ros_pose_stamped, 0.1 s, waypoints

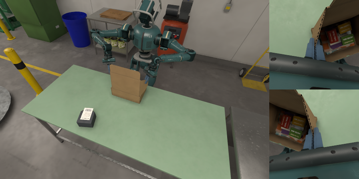R 520 -172 1072, 38 21 -90, 50 -86 1, 3. L 527 167 1071, 38 -21 -90, -51 -86 -1, 3. Base. Camera 1322 353 1857, -64 -23 -74, -36 93 2
right_pose: {position: {x: 0.5200, y: -0.1722, z: 1.0721}, orientation: {x: -0.941, y: -0.255, z: -0.216, w: 0.055}}
right_gripper: {position: 0.0026}
left_pose: {position: {x: 0.5268, y: 0.1674, z: 1.0706}, orientation: {x: 0.940, y: -0.258, z: 0.215, w: 0.052}}
left_gripper: {position: 0.0026}
base: {forward: 0.0000, left: 0.0000, turn_left: 0.000}

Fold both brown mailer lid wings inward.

right_pose: {position: {x: 0.5189, y: -0.1692, z: 1.0693}, orientation: {x: -0.949, y: -0.226, z: -0.213, w: 0.049}}
right_gripper: {position: 0.0032}
left_pose: {position: {x: 0.5253, y: 0.1633, z: 1.0707}, orientation: {x: 0.948, y: -0.230, z: 0.215, w: 0.045}}
left_gripper: {position: 0.0033}
base: {forward: -0.0003, left: 0.0001, turn_left: 0.000}
